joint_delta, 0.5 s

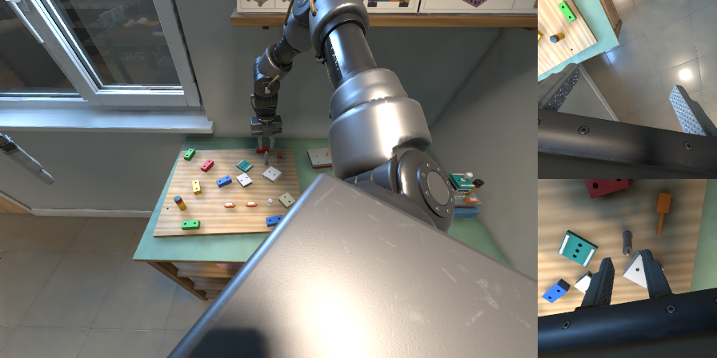R joints -56 137 3 93 -27 22 -3, 487 -543 125, 0 0 -100, -70 -71 0, 34. L joints 148 -5 -144 93 -26 55 -168, 517 56 411, 0 0 -100, 0 100 0, 110. Torso joints 830. Base. Head -52 50. Camera 97 -62 661, 39 -50 -77, -79 -62 0

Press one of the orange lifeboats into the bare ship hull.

R768277319639544437572500 L498502497499501500497500 B500500500
